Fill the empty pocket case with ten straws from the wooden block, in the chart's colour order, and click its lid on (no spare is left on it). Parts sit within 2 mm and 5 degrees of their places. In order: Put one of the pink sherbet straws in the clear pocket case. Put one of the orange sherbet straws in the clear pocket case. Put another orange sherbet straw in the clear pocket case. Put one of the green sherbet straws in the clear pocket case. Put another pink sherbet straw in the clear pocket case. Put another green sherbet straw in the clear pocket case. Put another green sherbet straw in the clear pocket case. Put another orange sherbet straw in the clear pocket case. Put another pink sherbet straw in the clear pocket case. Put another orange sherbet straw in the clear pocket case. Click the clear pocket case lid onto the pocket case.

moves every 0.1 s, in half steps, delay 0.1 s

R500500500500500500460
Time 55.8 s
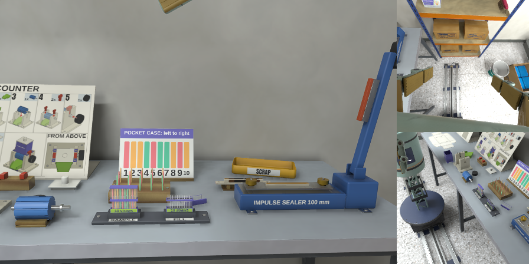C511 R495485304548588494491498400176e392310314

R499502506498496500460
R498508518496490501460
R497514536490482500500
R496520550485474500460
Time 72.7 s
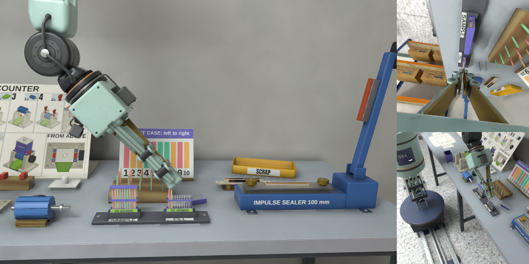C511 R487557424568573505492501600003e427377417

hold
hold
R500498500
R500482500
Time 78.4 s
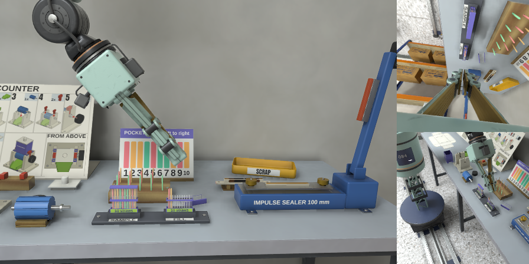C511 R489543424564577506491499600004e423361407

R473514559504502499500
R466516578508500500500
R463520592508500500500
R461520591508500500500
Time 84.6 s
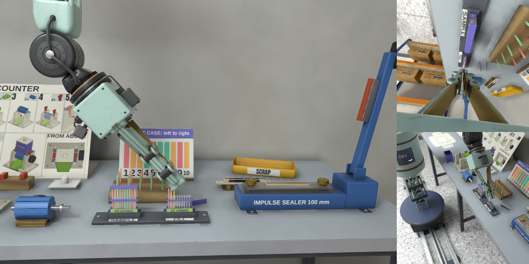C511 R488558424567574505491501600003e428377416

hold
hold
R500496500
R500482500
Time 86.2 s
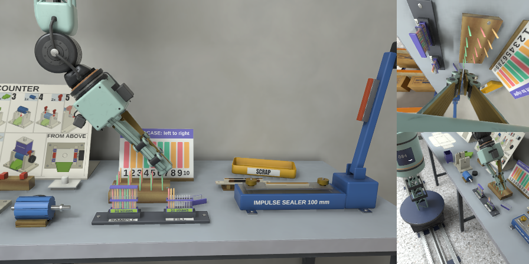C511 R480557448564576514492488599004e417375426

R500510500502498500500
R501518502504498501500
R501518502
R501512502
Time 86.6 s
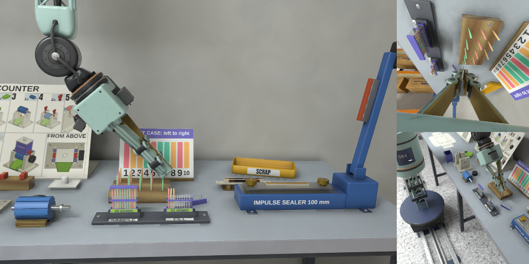C511 R480559448563576516491486599004e418377426

R500508502
R502508500
hold
R500502500498500501500
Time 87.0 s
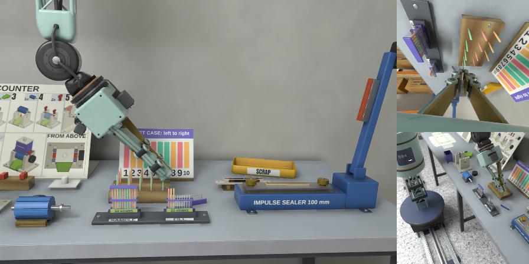C511 R480561448563576516491486599004e419379426

R500500502492500500500
R501500502486500499500
R500500502482500498500
R498496501482502499500
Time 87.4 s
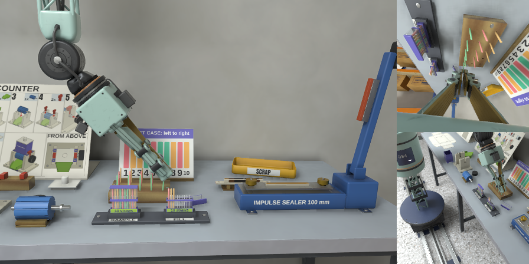C511 R480561449564576511491493599004e418379428

R497482503
R500466502
R502440499
R504426493
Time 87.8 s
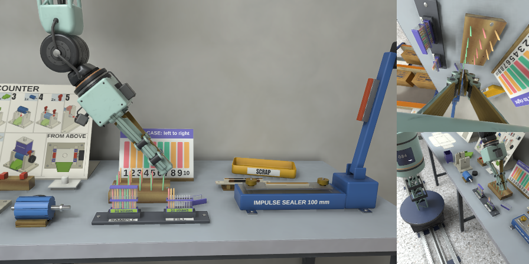C511 R480555449564577506492499600004e413376429

R512428468
R523444442
R534470424
R536492416
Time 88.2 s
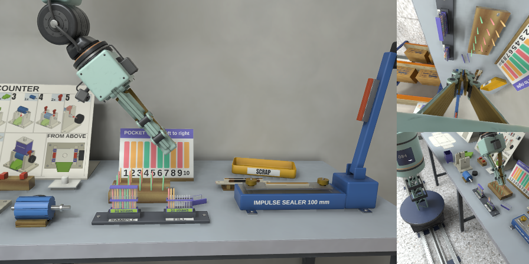C511 R483542441564577506491499600004e412362418

R533506426
R525506440
R514506460
R510508478
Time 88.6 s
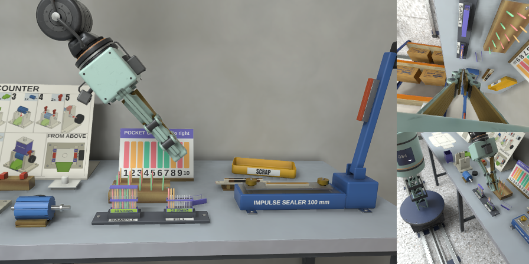C511 R489542426563577506491499600004e421360408

R504506491
hold
hold
hold
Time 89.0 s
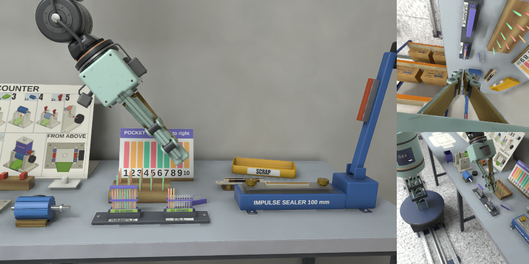C511 R490543424564577506491499600004e423361406

R495506513500500500500
R489510528504500499500
R481518551508500500500
R473524565510500500500
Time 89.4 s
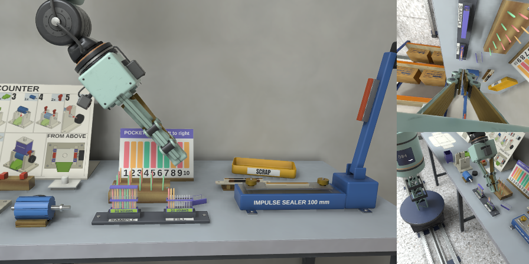C511 R489545428564577507492497600004e422362409

R468528577512498501500
R468530577512498501500
R475534560510500500500
R483536543508498500500
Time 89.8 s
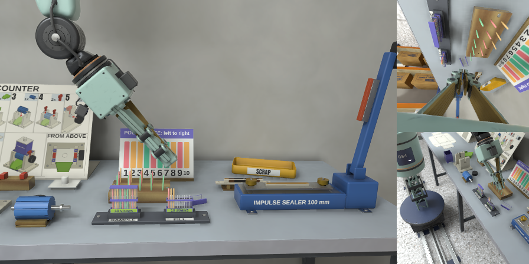C511 R482551444564576513492490599004e418369419

R491530518506498501500
R499520506
R500510500
R500504498
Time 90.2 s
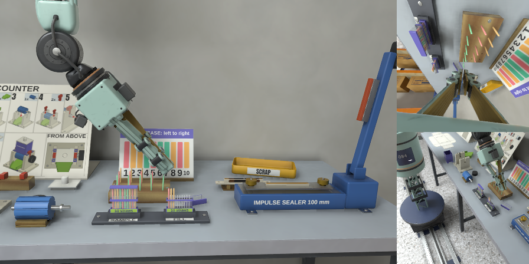C511 R481556448563576515492487599004e418375424

hold
hold
R500508502
R499516504
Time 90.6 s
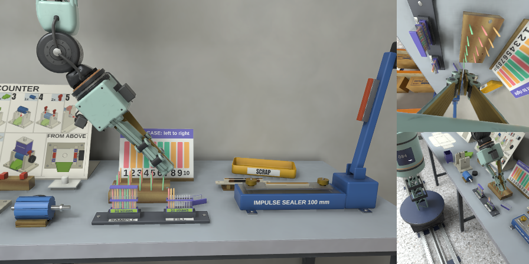C511 R481557448563576516492486599004e418375424

R499518506
R499514504
R499510504
R498508501
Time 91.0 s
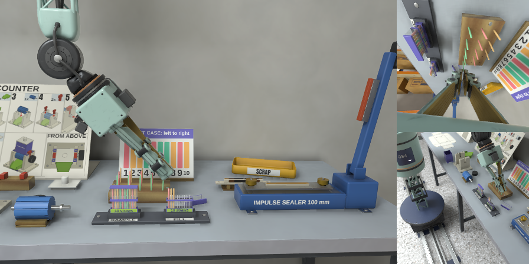C511 R480560449563576516492486599004e419378426

hold
R500502500498500500500
R502500500492500498500
R501500502486500499500
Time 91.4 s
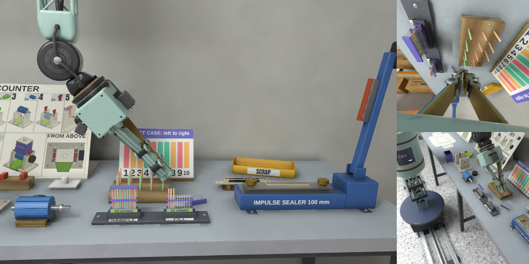C511 R480561449563576515491488599004e419379427

R500498502482500499500
R499496504484500498500
R497482503490500500500
R498466500
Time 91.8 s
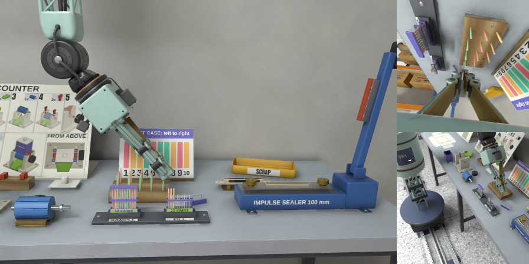C511 R480560449564577507491499600004e415379429

R501440496
R504426493
R512428470
R524444444
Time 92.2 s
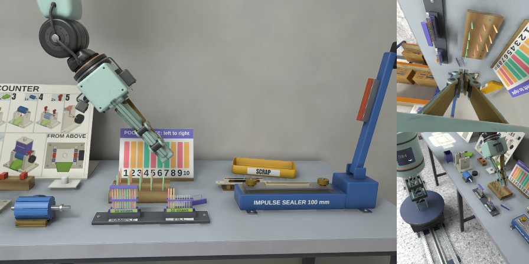C511 R480547448564577506491500600004e411368425

R534472424
R536494416
R532504423
R526504438
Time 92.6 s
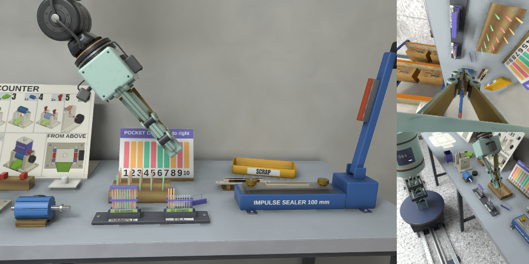C511 R487542432563577507491499600004e417360412

R516506461
R509508480
R504506491
hold
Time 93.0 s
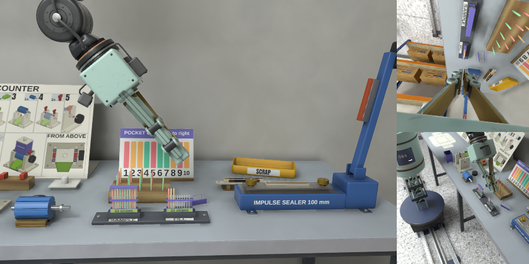C511 R490543424564577507490499600004e423361406

hold
hold
hold
R495506513502500499500
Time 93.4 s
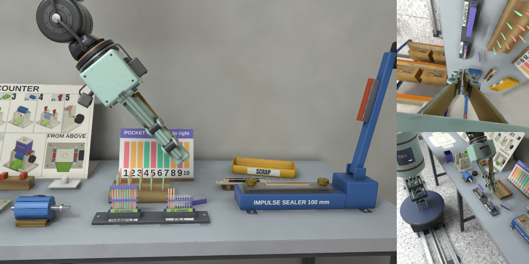C511 R490543424564577506491500600004e423361406

R489512528506500500500
R479518550512502501500
R473524567516500502500
R468528579518500501500
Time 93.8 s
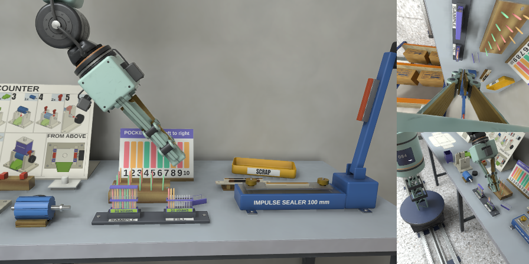C511 R487546432564576510492493599004e422364410

R469530575518500501500
R473534559516498502500
R482536541512498503500
R493532521
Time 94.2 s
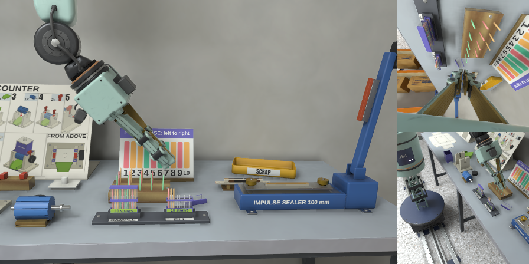C511 R481553446563575518492482598004e419371420

R498522508
R500510500502498500500
hold
hold
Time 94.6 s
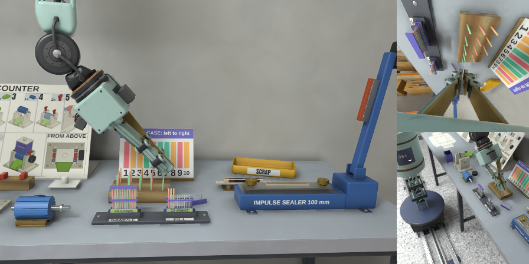C511 R481557448563575520492481598004e420376423

hold
R500508502
R500516502
R500518502
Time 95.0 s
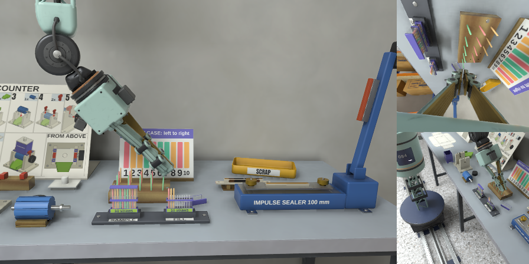C511 R481558448563575520492480598004e421376423

R498512500
R498510500
R498510501
hold
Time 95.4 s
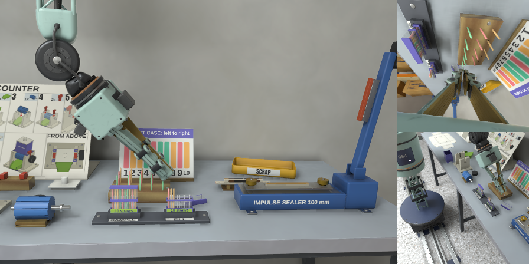C511 R480560448563575520492480598004e421379424

R500502500498500500500
R502500500490500500500
R499500504480500499500
R499498506474500498500
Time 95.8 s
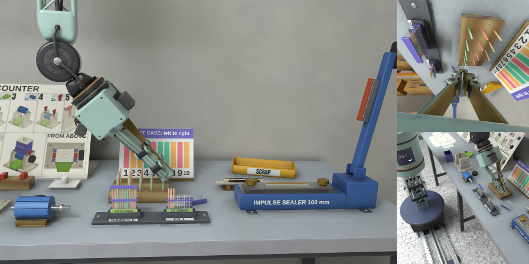C511 R481561448563576517491485599003e421379425

R499498506474500498500
R499498504484502498500
hold
hold
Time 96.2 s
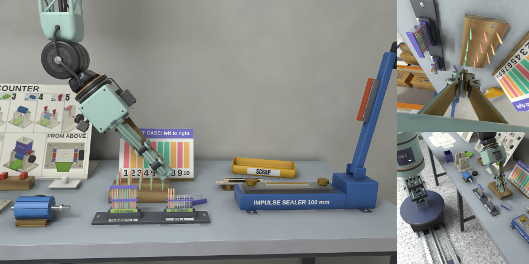C511 R480561449564577506491500600003e415379430

hold
R500484500
R500466500
R499440498
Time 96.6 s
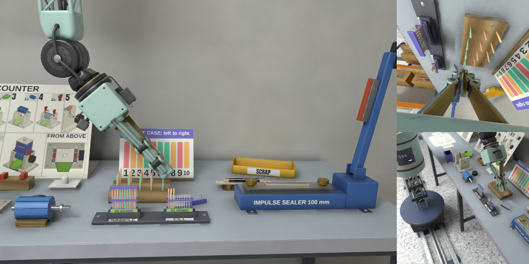C511 R480558449564576506492500600003e414378430

R502426492
R512426468
R524444444
R534472424
